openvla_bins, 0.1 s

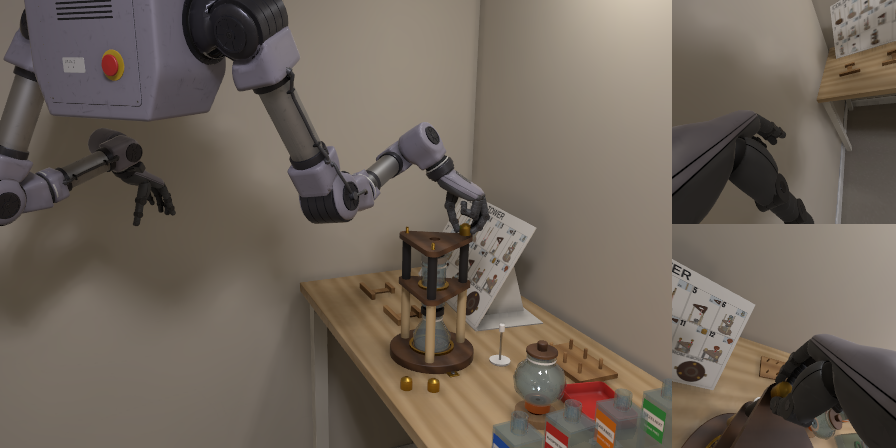R 294 7 1443, 1 96 27, 99 2 -10, 17, tips 15 31 124, 22 62 125, 5 64 125, -12 41 58, -27 38 53. L -465 -21 1614, 2 96 27, -47 25 -85, 96, tips 15 12 123, 26 -105 124, 5 -106 125, -16 -106 122, -40 -102 103. Base. Camera 706, -1 -96 -27

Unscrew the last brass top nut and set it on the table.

128 128 128 127 88 117 6 128 128 128 128 128 128 128 128 128 128 129 127 128 128 128 128 128 128 128 128 128 255 128 128 128 128 128 128 128 128 128 128 128 128 128 128 128 128 128 128
